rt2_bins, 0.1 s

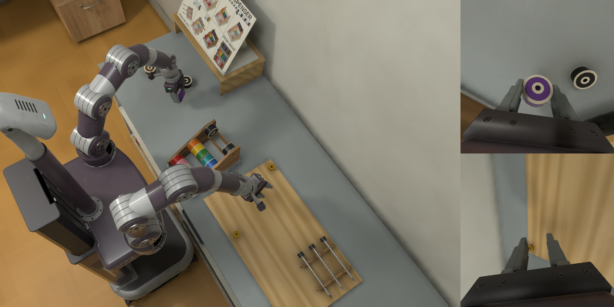R 513 -257 145, 57 -12 -82, -82 -18 -54, 38. L 474 328 85, 9 -10 -99, 75 66 0, 55. Base. Camera 86 -603 1548, 26 35 -90, 83 -55 2

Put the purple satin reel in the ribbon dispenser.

0 128 107 117 115 134 117 153 132 116 136 118 120 159 130 128 128 128
